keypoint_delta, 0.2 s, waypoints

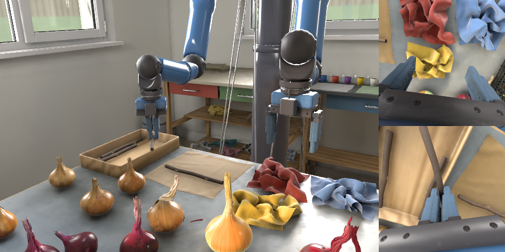R -129 358 1020, 0 100 0, 100 0 1, 10. L 235 290 739, 0 100 0, 80 0 -60, 94. Base. Camera 452, -1 31 95, 100 3 0

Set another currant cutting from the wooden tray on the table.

R525499481505500497496500505 L500500500 B500500500
